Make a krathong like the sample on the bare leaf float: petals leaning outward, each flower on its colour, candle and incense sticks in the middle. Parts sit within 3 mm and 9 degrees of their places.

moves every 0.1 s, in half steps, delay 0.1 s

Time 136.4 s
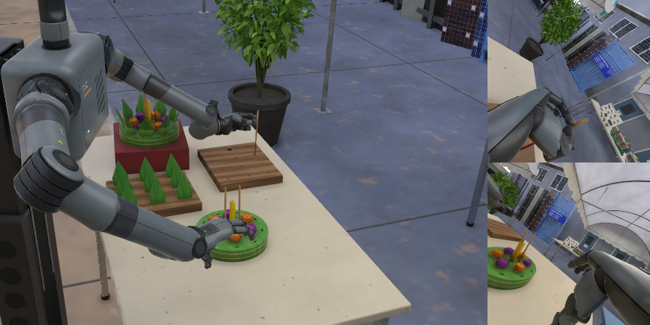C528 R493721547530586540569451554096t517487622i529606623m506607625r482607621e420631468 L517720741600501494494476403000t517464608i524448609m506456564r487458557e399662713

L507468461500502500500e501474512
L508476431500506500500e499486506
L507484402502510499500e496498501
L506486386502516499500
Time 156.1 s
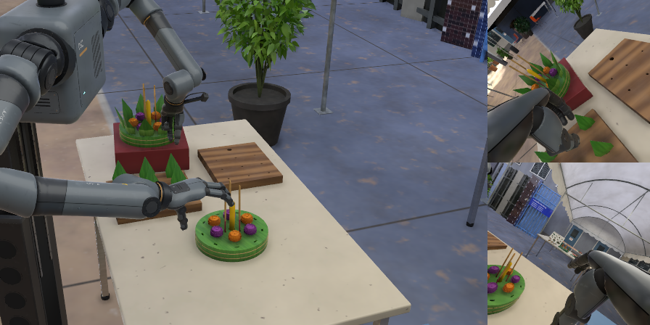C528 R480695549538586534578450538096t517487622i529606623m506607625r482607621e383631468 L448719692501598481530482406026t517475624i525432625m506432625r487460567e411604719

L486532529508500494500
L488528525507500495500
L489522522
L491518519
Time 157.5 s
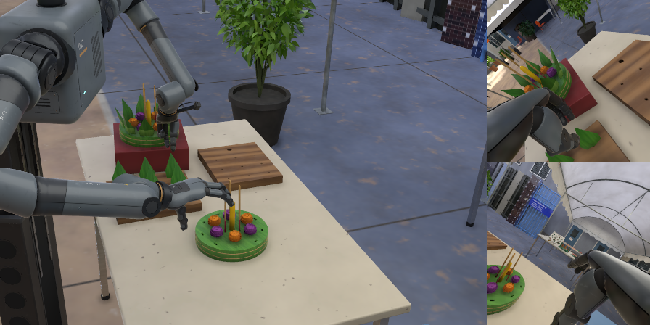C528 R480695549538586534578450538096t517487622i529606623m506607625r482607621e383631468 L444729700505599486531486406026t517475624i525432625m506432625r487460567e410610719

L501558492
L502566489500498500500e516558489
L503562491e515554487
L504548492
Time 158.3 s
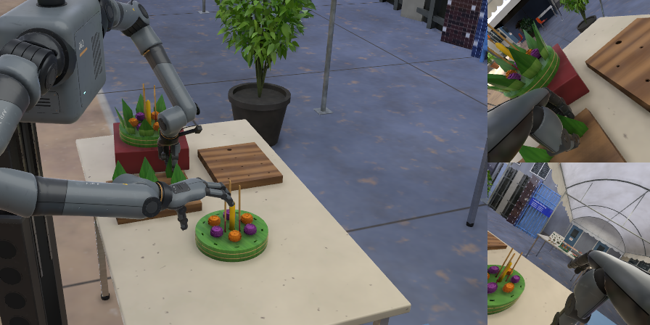C528 R480695549538586534578450538096t517487622i529606623m506607625r482607621e383631469 L445747698505599486533486407026t517475624i525432625m506432625r487460567e413626716

Lt500496500i500504500m500503500
Lt500494500i499506500m500505500
Lt500494500i499506500m500506500
Lt500494500i499507500m500506500
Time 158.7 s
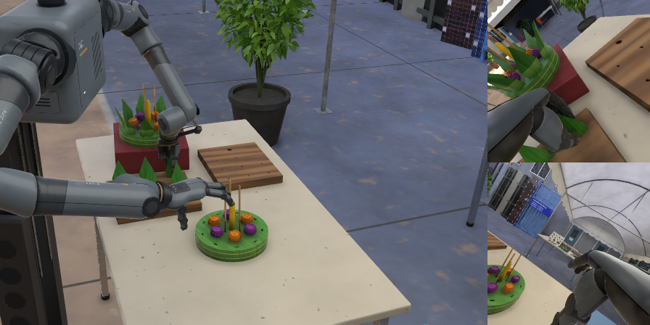C528 R480696549538586534578450538096t517487622i529606623m506607625r482607621e383631469 L445747698505599486533486407016t517470624i525437625m506436625r487460567e413626716

Lt500495500i499507500m500506500
Lt500495500i499507500m500506500
Lt500500499i499507499m500506499
Li500502499m500506499
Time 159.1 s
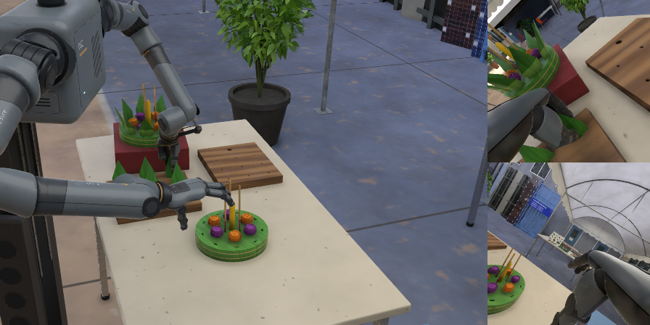C528 R480695549538586534578450538096t517487622i529606623m506607625r482607621e383631469 L445747698505599486533486407007t517467624i524444626m506443625r487460567e413626716

Lt500496499i500503499m500501500
Lt501487497i500505498m500502499r500500498
Lt502479494i499509497m500505497r500500497
Lt503476491i499513495m500509495
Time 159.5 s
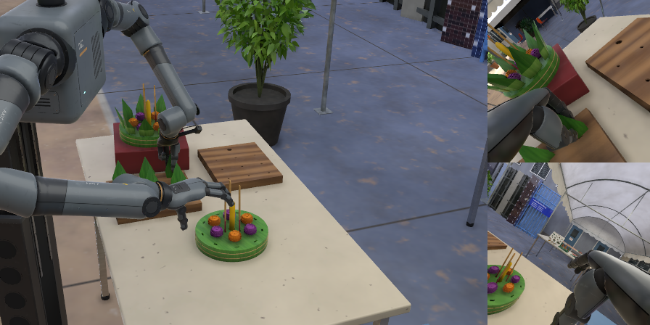C528 R480695549538586534578450538096t517487622i529606623m506607625r482607621e383631469 L445747698505599486533486407005t516466624i524445625m506445625r487460566e413626716

Lr500500497
Lt503478492r500500497
Lr500500497
Lr500500497
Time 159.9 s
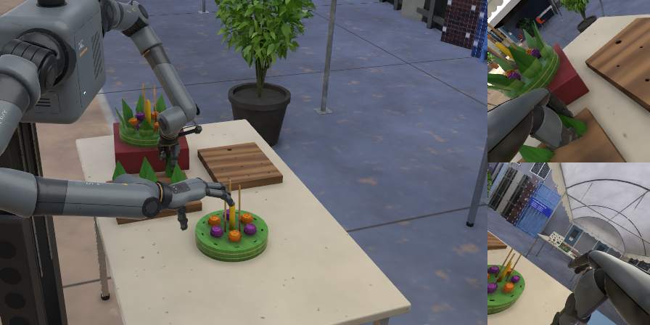C528 R480696549538586534578450538096t517487622i529606623m506607625r482607621e383631469 L445747697505599486533485407004t516465624i524445625m506445624r487460562e413626716

hold
L498498501r500500497
L500486503
L500474503
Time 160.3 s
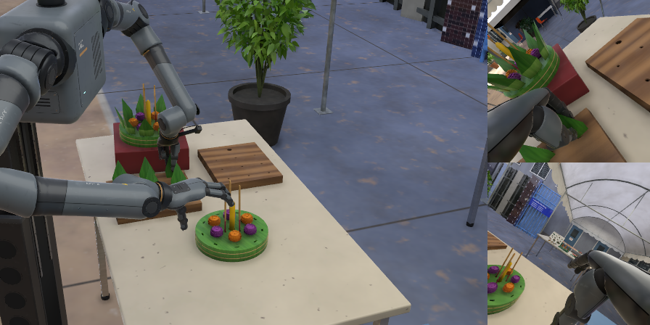C528 R480696549538586534578450538096t517487622i529606623m506607625r482607621e383631469 L445746698505599486533485407004t516465624i524445625m506445624r487460559e413625716

L500460503r500499499
L502454503
L517462500500498500500
L535474495500494500500r500499499
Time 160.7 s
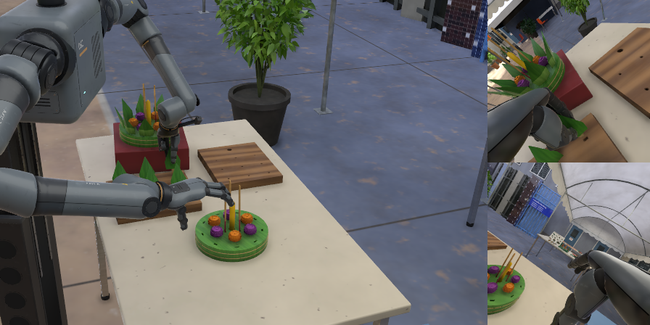C528 R480695549539586534578450538096t517487622i529606623m506607625r482607621e383631468 L446738698505599487533486407004t516465624i524445625m506445624r487459558e412618718

L560480488500484500500
L582484482500470500500
L592486475500452500500
L590488469500436500500
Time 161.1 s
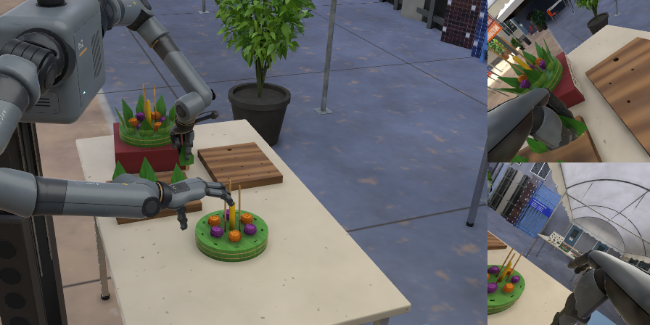C528 R480695549539586534578450538096t517487622i529606623m506607625r482607621e383631469 L462734694508599488553486417003t516465624i524445625m506445624r487458557e419624715

L582490464501430502500
L577490463501428502500
L572490460501426502500
L568492457502426499500
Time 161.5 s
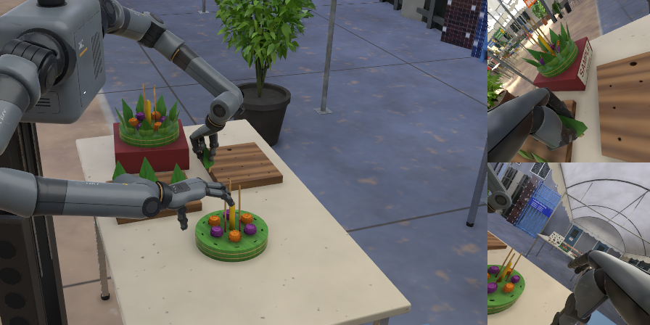C528 R480695549539586534578450538096t517487622i529606623m506607625r482607621e383631469 L479731686512599495589487456003t516465624i524445625m506445624r487458557e430635707

L567494453502428499500
L566492451500428500500
L563492446500428500500
L560494443500426500500
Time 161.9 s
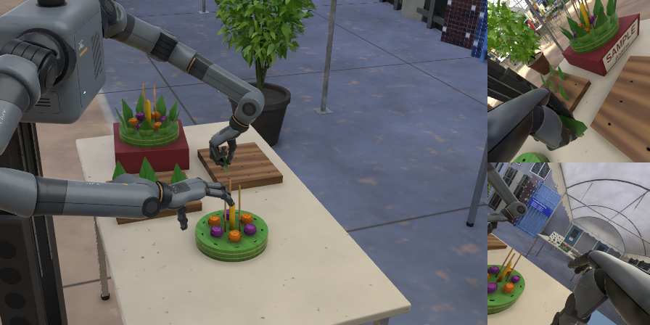C528 R480695549538586534578450538096t517487622i529606623m506607625r482607621e383631469 L493730676512599502599488510003t516465624i524445625m506445624r487458557e439643696

L555494439500428500500
L554494438500428500500
L549494434500428500500
L545494432500426500500
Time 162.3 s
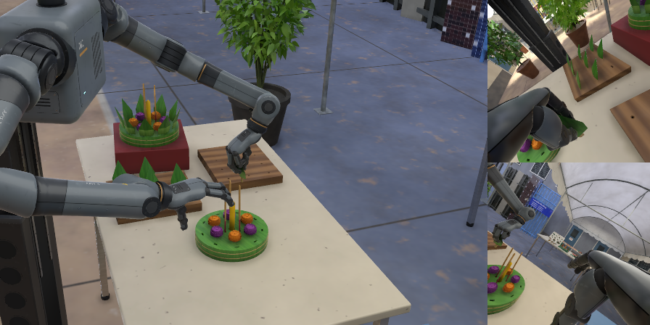C528 R480696549538586534578450538096t517487622i529606623m506607625r482607621e383631469 L505729662508599508579489560003t516465624i524445625m506445624r487458557e446647687

L541494430499426498500
L537496428499426498500
L533496425499428498500
L529496423499426498500
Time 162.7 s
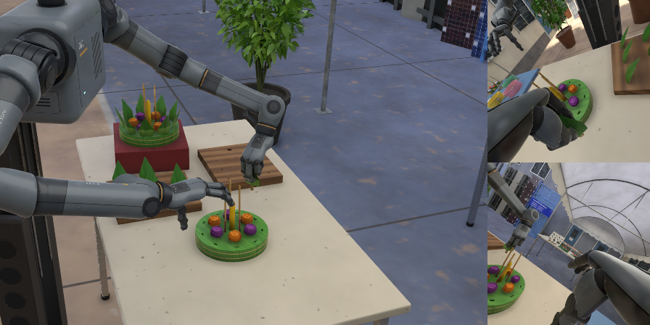C528 R480695549538586534578450538096t517487622i529606623m506607625r482607621e383631469 L513728646502599511535489593003t516465624i524445625m506445624r487458557e446650683

L524498422499428498500e475528493
L521500422499428498500
L517500420498426497500
L512500419498426497500
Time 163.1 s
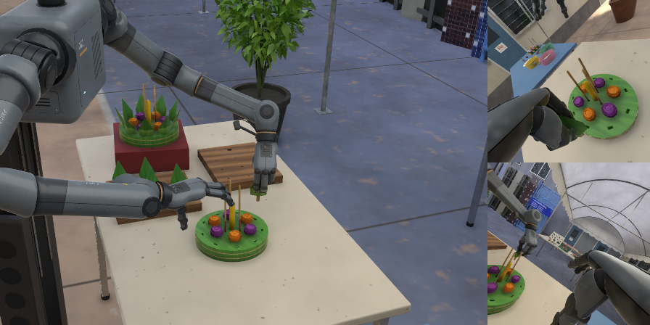C528 R480696549538586534578450538096t517487622i529606623m506607625r482607621e383631468 L518727629496599510481489598003t516465624i524445625m506445624r487458557e441655681

L505502413499426498500
L502504408499430498500
L497508405499442496500
L494514404499456496500
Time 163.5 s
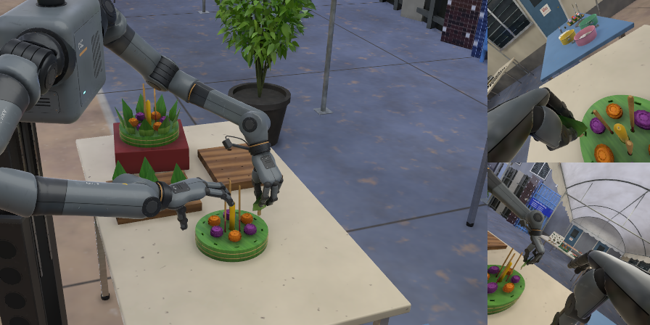C528 R480695549538586534578450538096t517487622i529606623m506607625r482607621e383631469 L518729610493600507436490576003t516465624i524445625m506445624r487458557e440658678

L492520425499474498500
L492526450499488498500t504478492r500499499
L494530477
L495528493
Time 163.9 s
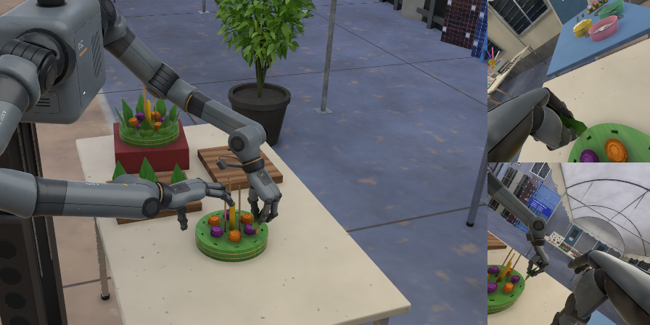C528 R480696549538586534578450538096t517487622i529606623m506607625r482607621e383631469 L517734598493600505426491567003t517465624i524445625m506445624r486457556e441661670

L498518501
hold
L500500500
hold
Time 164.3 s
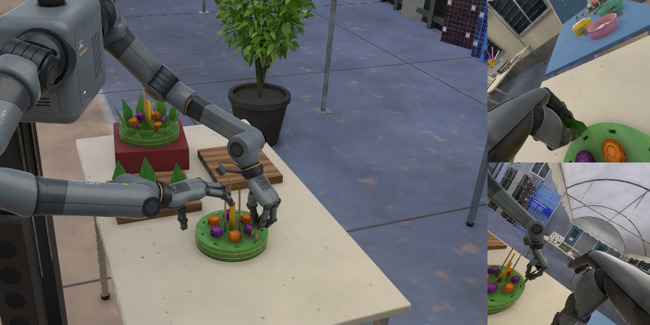C528 R480696549538586534578450538096t517487622i529606623m506607625r482607621e383631469 L516736598493600505427491567003t517465624i524445625m506445624r486457556e441662670

L500500500501500502500
L500504500506496505500
L500508497509492509500
L502510496509494509500
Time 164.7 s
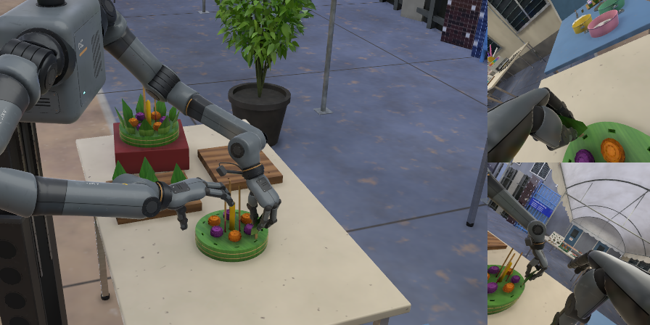C528 R480695549538586534578450538096t517487622i529606623m506607625r482607621e383631469 L516737598489599508425487565003t517465624i524445625m506445624r486457556e442661668

L500510497507496507500
L502510499
L500512500
L500510500
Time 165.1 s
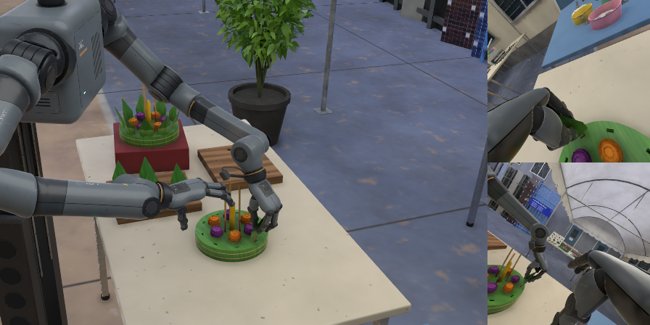C528 R480696549538586534578450538096t517487622i529606623m506607625r482607621e383631469 L517740598486598511424482563003t517465624i524445625m506445624r486457556e444661665

L498510501
L500510500
L500512500
L500510500
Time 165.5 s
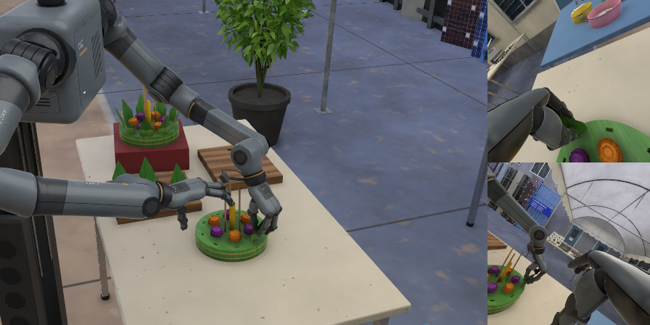C528 R480696549538586534578450538096t517487622i529606623m506607625r482607621e383631469 L517742598486598511424482563003t517465624i524445625m506445624r486457556e444662664

L500510500
L500510500
L500510500
hold
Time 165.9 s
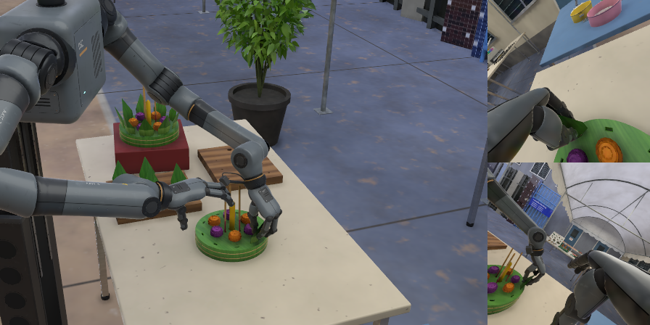C528 R480695549538586534578450538096t517487622i529606623m506607625r482607621e383631469 L517745598486598511424482563003t517465624i524445625m506445624r486457556e444662663

hold
L500500500
hold
Lt503483495i499510497m500506497
Lt501494499i500503499m500502499
Lt500501500i500499500m500499500
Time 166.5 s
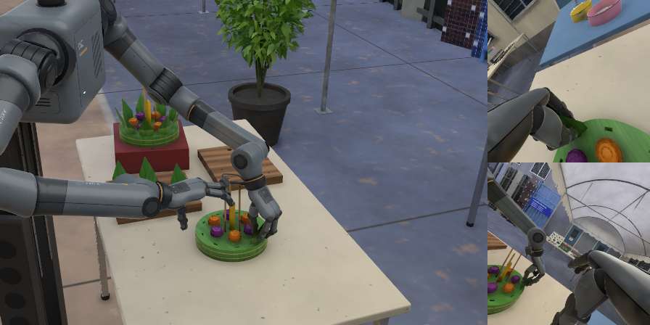C528 R480695549538586534578450538096t517487622i529606623m506607625r482607621e383631469 L517745598486598511424482563004t517465624i524445625m506445624r486457556e444662662

Lm500499500
Lt500501500i500498500m500498500
Lt500502500i500498500m500498500
Lt500505499i501493499m500494499r500501502
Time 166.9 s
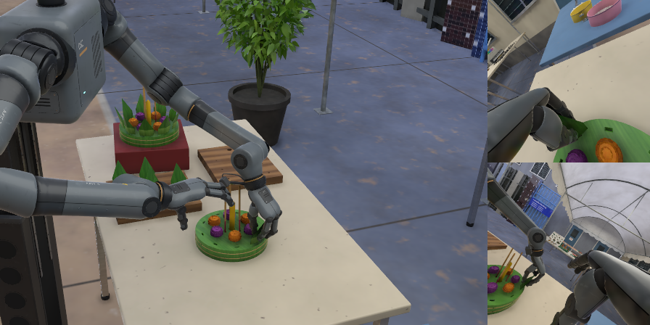C528 R480696549538586534578450538096t517487622i529606623m506607625r482607621e383631469 L517745598486598511424482563008t516468624i524443625m506443624r486457556e444662662

Lt500508499i501491499m500492500r500501505
Lt500505499m500493500r500501505
Lt500501500r500501505
L500498500r500501505
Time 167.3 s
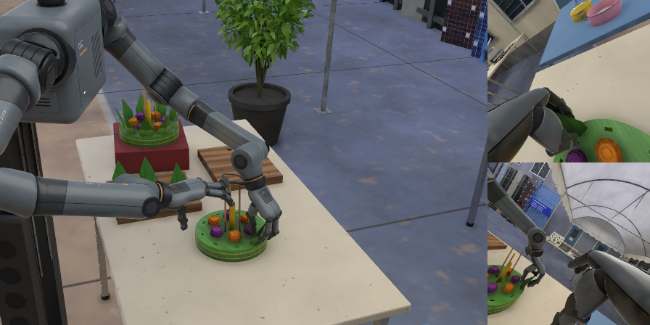C528 R480695549538586534578450538096t517487622i529606623m506607625r482607621e383631469 L517745598486598511424482563023t516474623i525434624m506435624r487458561e444662662

L502486499r500501505
L505468497
L508444494
L510428493r500500501e504492512
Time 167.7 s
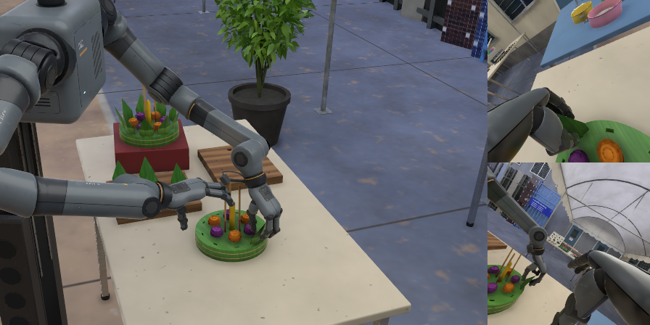C528 R480696549538586534578450538096t517487622i529606623m506607625r482607621e383631469 L517740597486598511424482563022t516473623i525433624m506434624r487460566e445661665

L509432499e501496512
L504450509501502502500t500502500i500498500m500498500e500496514
L501462536501512502500
L495466562501524502500i500499500
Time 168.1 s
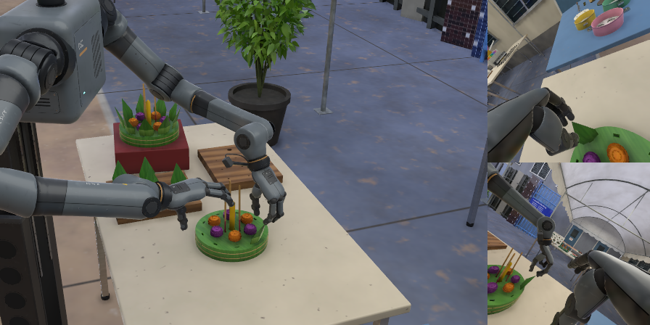C528 R480695549539586534578450538096t517487622i529606623m506607625r482607621e383631469 L519727598486598512425482564024t516473623i525433624m506433624r487460567e444659669

L486472581501544502500
L479476585501562502500
L478480581502572503500
L477486572504576502500
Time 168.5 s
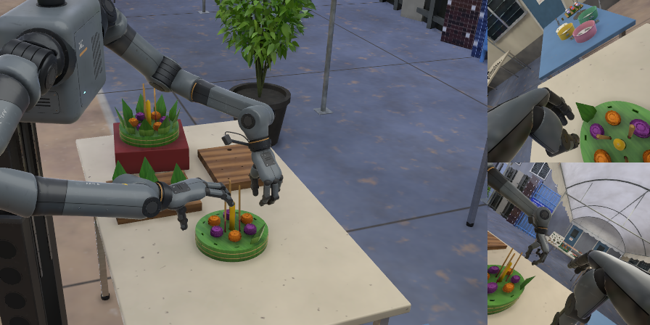C528 R480695549538586534578450538096t517487622i529606623m506607625r482607621e384631468 L516721615491598517453481586026t516474623i525432624m506432624r487460567e442655681

L474490567504578502500
L471490567504578502500
L467490567503578500500
L464494567503578500500
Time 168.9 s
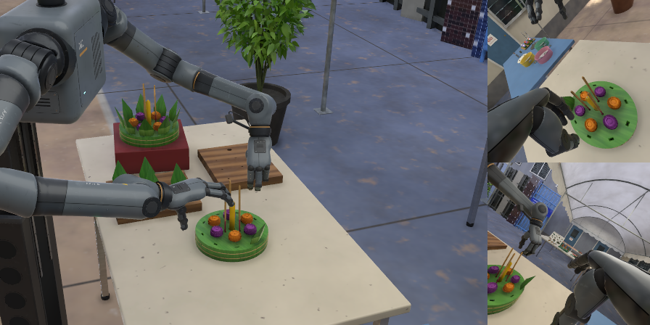C528 R480696549538586534578450538096t517487622i529606623m506607625r482607621e383631468 L510718630503597522508478597026t516474623i525432624m506432624r487460567e441651687

L461498566504576499500
L458498566504578499500
L457498564504578499500e486482529
L454500564504578499500
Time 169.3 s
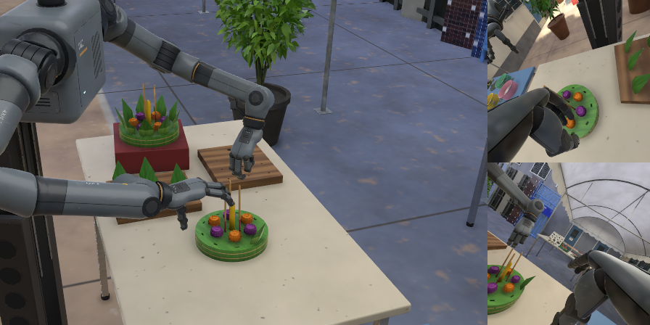C528 R480695549538586534578450538096t517487622i529606623m506607625r482607621e383631468 L502717644516597519559475576026t516474624i525432624m506432624r487460567e439646694

L453502562503576498500
L450506562502576499500
L448506558502576499500
L447508557503578498500
